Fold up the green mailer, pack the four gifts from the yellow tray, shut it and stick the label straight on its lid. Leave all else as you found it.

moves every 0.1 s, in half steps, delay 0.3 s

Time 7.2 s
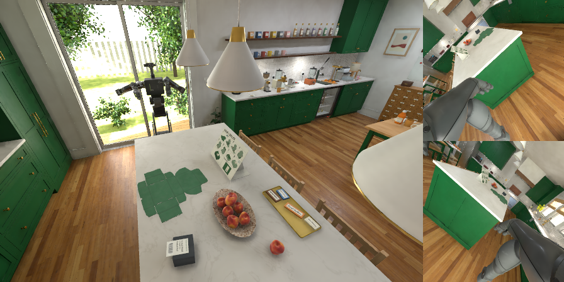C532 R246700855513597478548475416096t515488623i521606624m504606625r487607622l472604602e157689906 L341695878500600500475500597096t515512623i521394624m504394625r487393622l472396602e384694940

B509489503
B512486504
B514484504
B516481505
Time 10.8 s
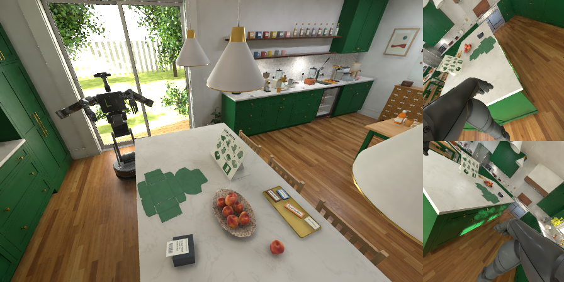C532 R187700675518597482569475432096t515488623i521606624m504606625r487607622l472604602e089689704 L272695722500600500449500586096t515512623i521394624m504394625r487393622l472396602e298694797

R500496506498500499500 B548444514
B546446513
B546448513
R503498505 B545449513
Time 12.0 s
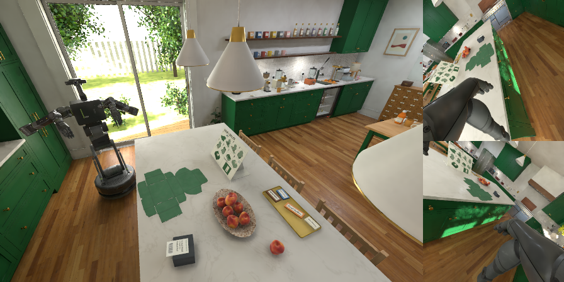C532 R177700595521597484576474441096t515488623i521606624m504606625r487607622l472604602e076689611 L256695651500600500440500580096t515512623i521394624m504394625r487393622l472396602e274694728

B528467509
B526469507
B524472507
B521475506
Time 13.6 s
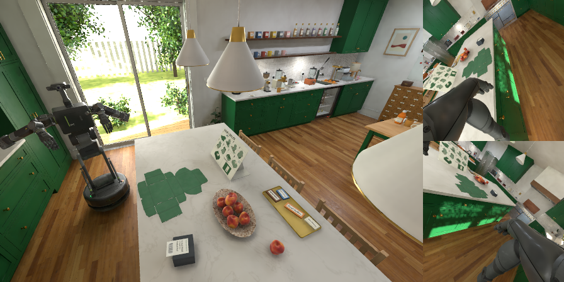C532 R176700552521597485580474445096t515488623i521606624m504606625r487607622l472604602e074689559 L252695613500600500435500576096t515512623i521394624m504394625r487393622l472396602e263694689

B514484513
B516481515
B519478518
B522475521
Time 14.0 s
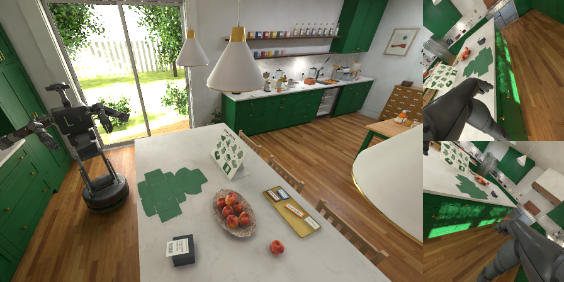C532 R178700548522597486581474447096t515488623i521606624m504606625r487607622l472604602e076689553 L253695612500600499433501574096t515512623i521394624m504394625r487393622l472396602e262694686

B525472523
B528469525
B531465528
B533463531
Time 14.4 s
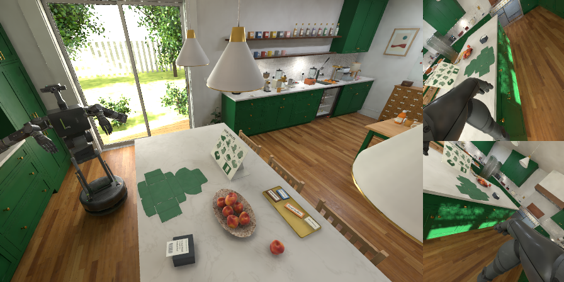C532 R184700538523597487584474452096t515488623i521606624m504606625r487607622l472604602e080689538 L254695605500600500429500571096t515512623i521394624m504394625r487393622l472396602e260694681

B535460533
B537458534
B540455536
B542454538
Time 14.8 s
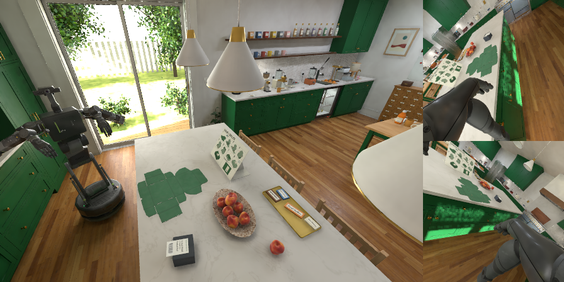C532 R192700522524597489587474459096t515488623i521606624m504606625r487607622l472604602e089689515 L257695595500600500424500564096t515512623i521394624m504394625r487393622l472396602e257695672

B543452540
B545450542
B547448543
B549447544
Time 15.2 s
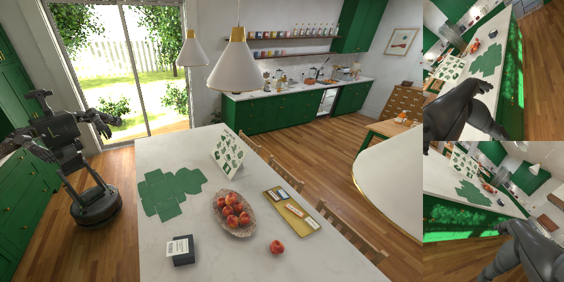C532 R205700503525597492591474469096t515488623i521606624m504606625r487607622l472604602e103689486 L262695583500600500417500556096t515512623i521394624m504394625r487393622l472396602e254695660

B549446544
B551445546
B552444547
B552443548
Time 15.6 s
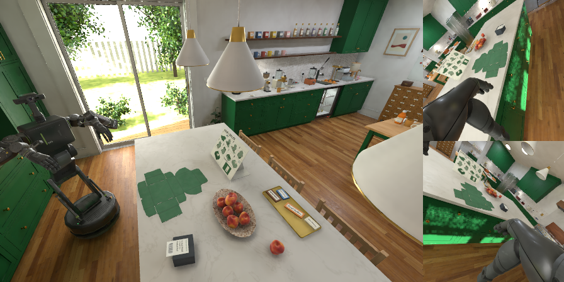C532 R223700483525597495595474480096t515488623i521606624m504606625r487607622l472604602e124689454 L269695569500600500411500545096t515512623i521394624m504394625r487393622l472396602e251695645

B553442548
B553441548
B553442548
B553442548
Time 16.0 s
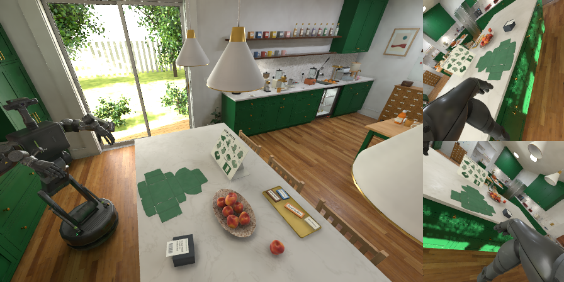C532 R245700465526597498596474493096t515488623i521606624m504606625r487607622l472604602e150689422 L279695556500600500405500532096t515512623i521394624m504394625r487393622l472396602e251695628

B553443548
B553442548
B552444547
B552444547
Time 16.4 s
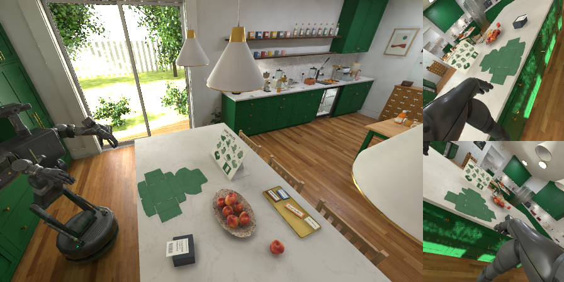C532 R271700448526597502596474507096t515488623i521606624m504606625r487607622l472604602e182689393 L291695543500600500402500519096t515512623i521394624m504394625r487393622l472396602e253695611

B550445546
B549445545
B548447544
B547449542
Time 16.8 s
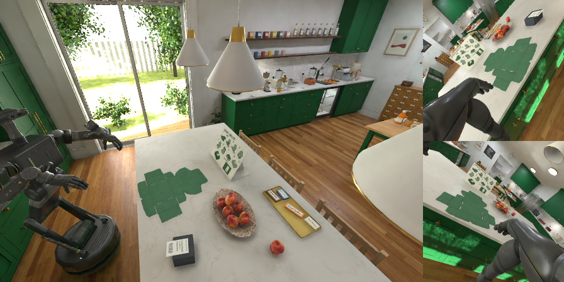C532 R294700437525597505595474518096t515488623i521606624m504606625r487607622l472604602e218689369 L303695534500600500400500507096t515512623i521394624m504394625r487393622l472396602e258695595

B545451540
B543452539
B541455538
B538457536
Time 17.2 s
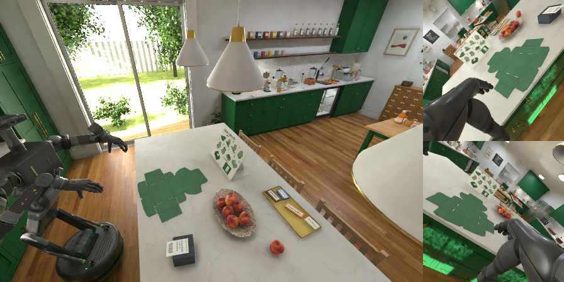C532 R323700428524597509591474532096t515488623i521606624m504606625r487607622l472604602e253689352 L318695525500600500400500493096t515512623i521394624m504394625r487393622l472396602e264695581

B537459534
B534461532
B532464529
B530466527
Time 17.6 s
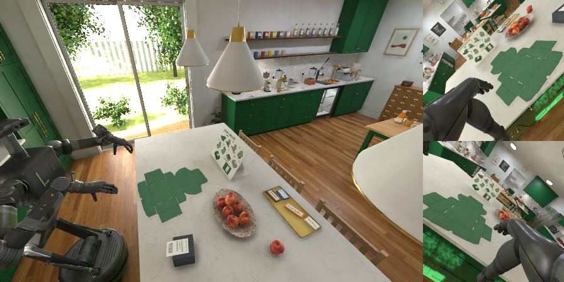C532 R346700424523597511587474542096t515488623i521606624m504606625r487607622l472604602e285689341 L330695521500600500402500482096t515512623i521394624m504394625r487393622l472396602e271695570

B527470524
B524473522
B521476520
B518478518
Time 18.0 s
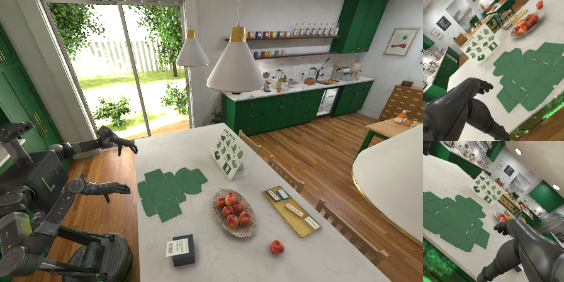C532 R364700423522597513583474549096t515488623i521606624m504606625r487607622l472604602e311689334 L341695517500600500404500474096t515512623i521394624m504394625r487393622l472396602e277695561

B515482515
B513485512
B510489509
B507492506
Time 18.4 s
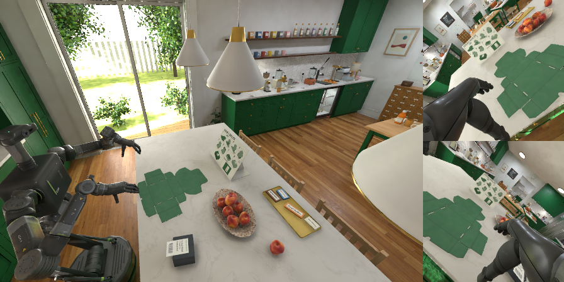C532 R376700423522597514580474553096t515488623i521606624m504606625r487607622l472604602e329689331 L347695516500600500405500468096t515512623i521394624m504394625r487393622l472396602e281694555

B503496503
hold
hold
hold
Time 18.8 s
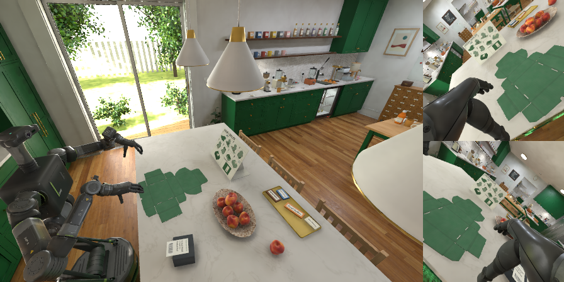C532 R381700423521597515579474555096t515488623i521606624m504606625r487607622l472604602e338689330 L350695515500600500406500466096t515512623i521394624m504394625r487393622l472396602e284694553

hold
hold
R506532500490492497500 L517534519510512501500e474496518
R513564499479486494500 L535570539518526503500e460506524
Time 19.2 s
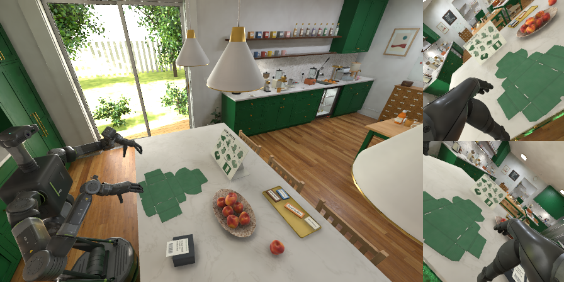C532 R381700423521597515579474555096t515488623i521606624m504606625r487607622l472604602e339689330 L350695515500600500406500466096t515512623i521394624m504394625r487393622l472396602e284694553

R517586499471482494500 L545596554524534505500
R518586501471482492500 L547598555524536503500
R521588500471482492500 L546598557525536501500
R519588497471482492500 L547598555525536501500e480540498
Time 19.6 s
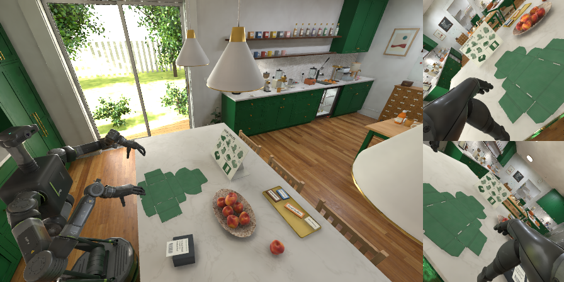C532 R383708422523597508575477562096t515488623i521606624m504606625r487607622l472604602e338690330 L354703520499600508403501476096t515512623i521394624m504394625r487393622l472396602e280694555

R520586495471482492500 L545598554526536503500
R518588497471480492500 L548600553526536503500
R519586497473480492500 L548598553527536501500
R519588497473482492500 L548598553525536501500
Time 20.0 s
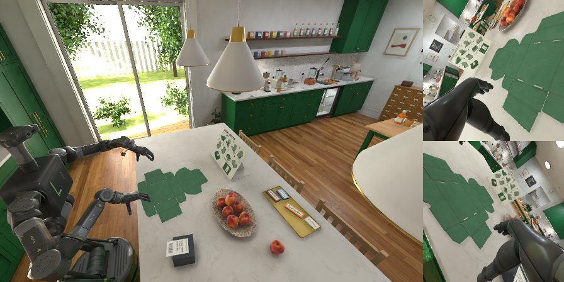C532 R387725422527596492566487574096t515488623i521606624m504606625r487607622l472604602e339695332 L364722531501597523400501499096t515512623i521394624m504394625r487393622l472396602e275701556

R519586499473482492500 L545598554525536501500
R517582499473482492500e508520523 L542592551524532503500
R511552499481488495500 L528560535516522500500
R504522499
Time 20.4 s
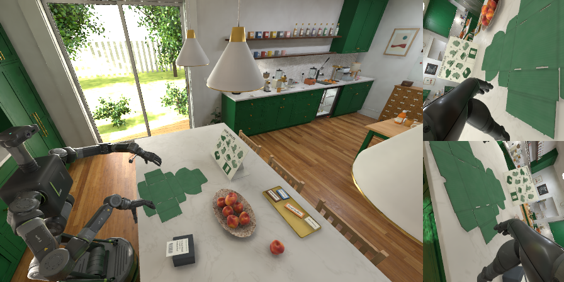C532 R391740421533592480557498582096t515488623i521606624m504606625r487607622l472604602e340700335 L372738540505593537402497520096t515512623i521394624m504394625r487393622l472396602e274706554

R498500499 L500502500
hold
L498498499
hold
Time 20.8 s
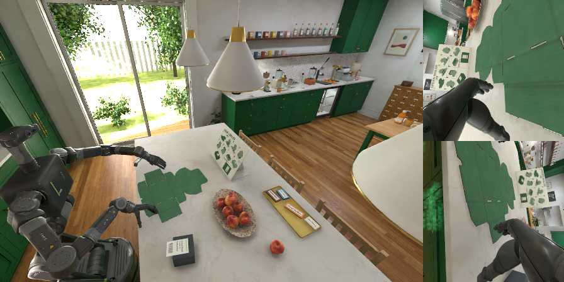C532 R394751420538588471550507586096t515488623i521606624m504606625r487607622l472604602e341703338 L379751548510588546406493534096t515512623i521394624m504394625r487393622l472396602e276709552

hold
R500498500
hold
hold
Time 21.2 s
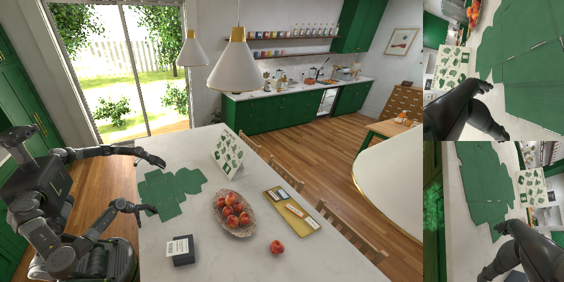C532 R394751420538588471550507586096t515488623i521606624m504606625r487607622l472604602e341703338 L378751548510588546406493534096t515512623i521394624m504394625r487393622l472396602e276709552

hold
R503522505 L499522502
R506544510 L503544503
R505552512 L501552498
R503538511 L500538494
R501522513 L495520488
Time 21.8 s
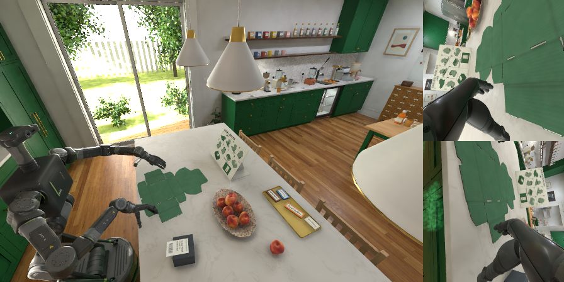C532 R395752420538588471550507586096t515488623i521606624m504606625r487607622l472604602e341704339 L379752548511588546406494534096t515512623i521394624m504394625r487393622l472396602e276710552

R498508514 L492506483
R486502506 L488502482
R472502494 L485502486
R457502484i502500500 L483502485
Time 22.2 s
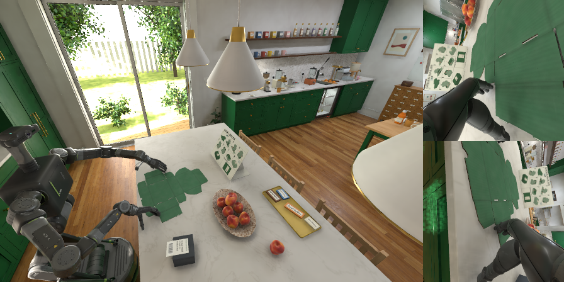C532 R396760423538588471550507586096t515488623i520605624m504606625r487607622l472604602e341708341 L379760547511588546406494534096t515512623i520394624m504394625r487393622l472396602e276713550

R446502477 L479500480
R435502473i503499501 L473500476i503501501
R429502472i503498501 L472502474i504501501
R430502474i504498501 L474502474
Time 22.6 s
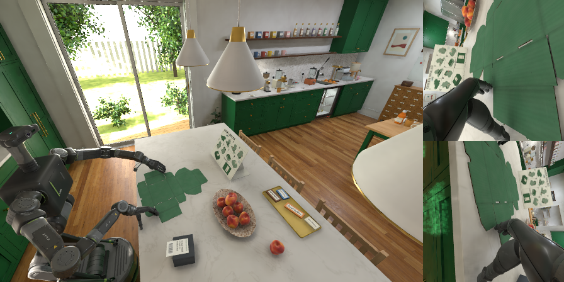C532 R393760423538588471550506586096t515488623i519607624m504606625r487607622l472604602e340708340 L377761545511588546406494534096t515512623i519393624m504394625r487393622l472396602e274714551

R434504475i503498501e481490470 L476502475
R445504481i504498501 L479504478i505501501
R455502483 L482502483
R467496483 L491496495i505502501
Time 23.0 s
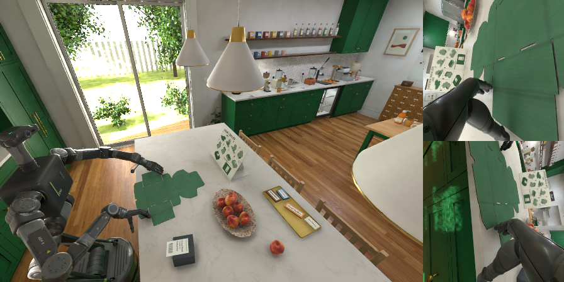C532 R380760418539588472551506586096t515488623i520607624m504606625r487607622l472604602e335708334 L373760540511588546406494534096t515512623i519394624m504394625r487393622l472396602e271715552

R478488481 L498486506i505502501
R488474482 L503472511
R493462488i501498501 L503462511e508476508
R496468493i498500500 L502468507i498499500
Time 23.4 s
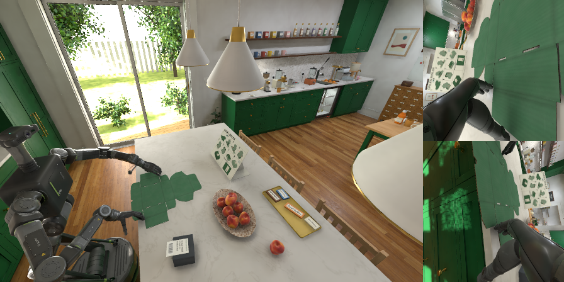C532 R373760415539588472551505586096t515488623i520607624m504606625r487607622l472604602e333707330 L370760537511588546406495533096t515512623i520394624m504394625r487393622l472396602e270716552

Ri497501500 Li497499500
R498496499
hold
hold
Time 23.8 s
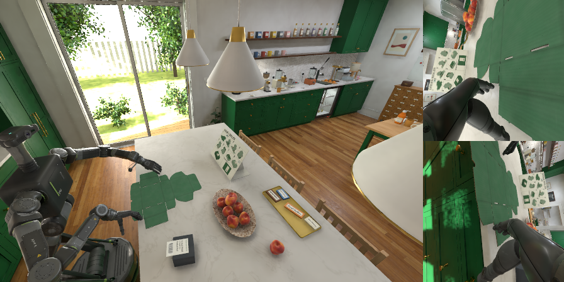C532 R370755412538588471550507586096t515488623i523604625m504606625r487607622l472604602e332703327 L371755539511588546406494534096t515512623i524396625m504394625r487393622l472396602e271712554

Ri500502499
hold
L496496499
L496494501
hold
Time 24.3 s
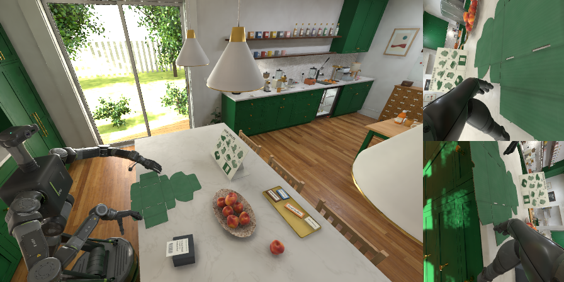C532 R370755412538588471550507586096t515488623i521603625m504606625r487607622l472604602e332703327 L371755539510588546406493534096t515512623i522395624m504394625r487393622l472396602e271712554

hold
L498498499
hold
R493496510506504500500t500505501i500497500m500494500r500494500l500496502 L502498486497506503500t500495501i499509501m500506500r500506500l500504502
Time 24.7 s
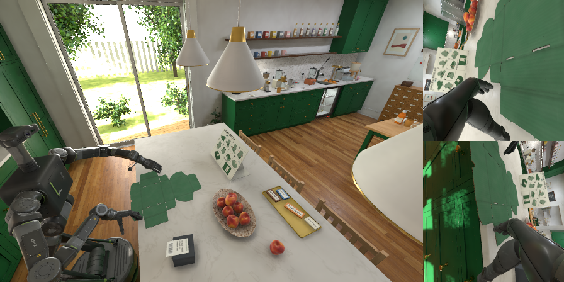C532 R370755412538588471550507586096t515488623i521601626m504606625r487607622l472604602e332703327 L371755539510588546406493534096t515512623i522395624m504394625r487393622l472396602e270712554

R485494533519510497500t500511501i500492500m500489500r500489500l500492504 L510494463490514506500t500489501i499515501m500511500r500511500l500508504
R475492551531514494500t500512501i500492499m500488500r500488500l500492504 L518492443485520508500t500488501i500514501m500512500r500512500l500508504
R471494558535516493500t500513500m500488500r500488500 L520490435481522509500t500487500i500511500m500512500r500512500
R471492558535516493500t500510500i500494499m500489500r500489500l501494503 L519492433481522509500t500488500i500511500m500512500r500512500l501506503
R471492558535518493500t500506500m500495500r500495500l501492503 L520492435481522509500t500488500i500510500m500512500r500512500l501510503
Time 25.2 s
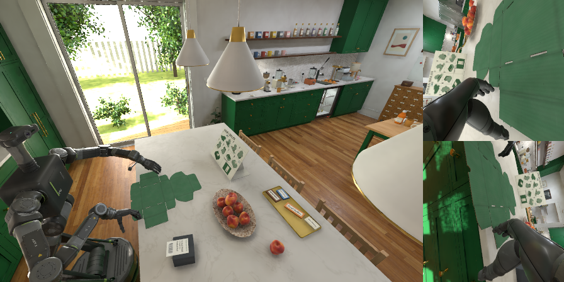C532 R369755416537590476554500584086t515496624i521594627m504598625r488599622l472599605e332705328 L372754535511590542408493540085t515504624i521407626m504402625r488401622l472401605e272712553

R471492558535518493500t500502500i500499500m500499500r500496500 L520492435481522509500t500487500i500511500m500512500r500512500l500514502
R471494558535516493500t500508500i500496500m500499500l500496501e494554536 L520492437480524511500t500489500i500512500m500512500r500512500l500514501
R471494558535516493500t500501500i500498500m500498500e491556539 L518492435481524509500t500490500i500505500m500512500r500512500l500511500
R469494558533516493500t500506500i500496500e488560544 L520492435481524509500t500492500i500505500m500505500r500505500l500504500
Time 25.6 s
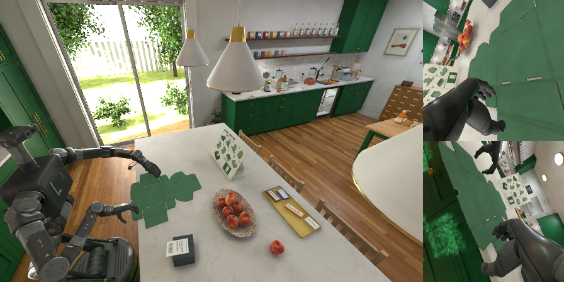C532 R364753428540592493562479575066t515507624i521588625m504587625r488587622l473590609e332713333 L376753522510595529416492554057t515490624i521420626m504416625r488416622l473411609e279712549

R469494558533518493500t500497500i501500500e480564550 L521492433481522509500t500498500m500504500r500504500l500505500
R471494558535518493500t500498500e477564552 L520492435481522509500t500497500l500504500
R471496558535516493500i500501500 L520494435481522509500t500496499i500504499m500503499
R471496558535516493500 L520494435481522509500t500499500i500501500m500501500
